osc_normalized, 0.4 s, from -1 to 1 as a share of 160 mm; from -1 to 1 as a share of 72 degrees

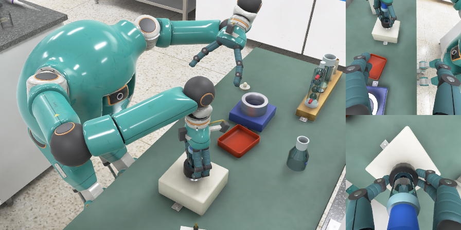R 536 -160 942, -1 0 -100, 77 -63 -1, 48, tips 0 -34 145, 12 32 146, -12 32 146. L 447 108 1058, -6 -74 -68, -99 -2 11, 126, tips 0 75 145, 12 -74 147, -12 -74 147. Camera 869 -792 1675, -42 66 -62, 84 54 0

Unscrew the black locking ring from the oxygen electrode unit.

[0.001, 0.003, 0.001, 0.006, -0.003, 0.625, 0.47, 0.000, 0.000, 0.000, 0.000, 0.000, 0.000, 0.000, 0.000, 0.000, 0.000, 0.000, 0.000, 0.000, 0.000, 0.000, -1.00, 0.000, 0.000, 0.000, 0.000, 0.000, 0.000, 0.000, 0.000, 0.000]
